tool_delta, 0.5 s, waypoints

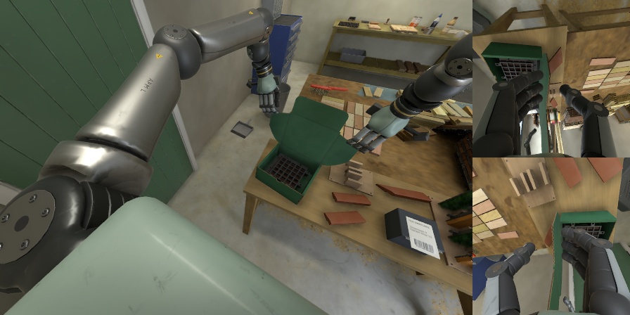R 424 383 390, -2 97 26, -65 18 -73, 43, tips 0 -36 145, 23 25 146, 0 25 147, -23 25 146. L 166 395 605, 40 91 -9, 56 -16 81, 27, tips 0 23 145, 23 -21 147, 0 -21 147, -23 -21 147. Base. Camera 670, 0 78 63, 100 0 0

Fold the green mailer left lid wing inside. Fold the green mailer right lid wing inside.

R498500501500500500483t500510500i500496500m500496500r500497500 L501500500500500500501t500501500i500499500m500499500r500499500 B500500500
